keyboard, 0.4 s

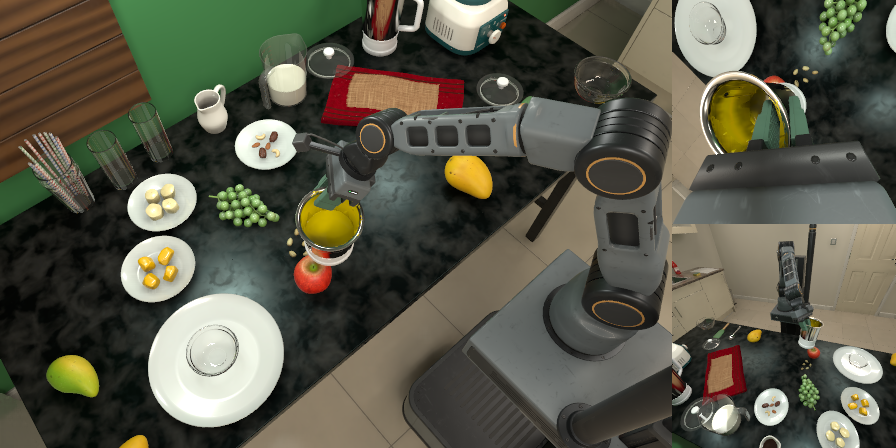R -28 814 536, -52 85 -9, -8 6 100, 16. Camera 1056, -1 86 51, 100 1 0

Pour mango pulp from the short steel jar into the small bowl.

> a89 r6 s41 i6 q4 j1 x16
